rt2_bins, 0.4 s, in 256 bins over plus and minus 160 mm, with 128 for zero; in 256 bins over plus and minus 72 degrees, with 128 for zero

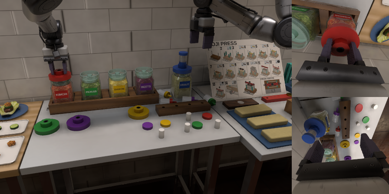R 160 -60 299, -1 1 -100, -98 17 1, 94. L 431 478 182, -1 0 -100, 30 96 0, 40. Base. Camera -581 598 515, 79 -43 -44, -47 -88 0

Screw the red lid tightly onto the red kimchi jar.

0 128 128 128 128 128 128 0 128 128 128 128 128 42 163 128 128 128
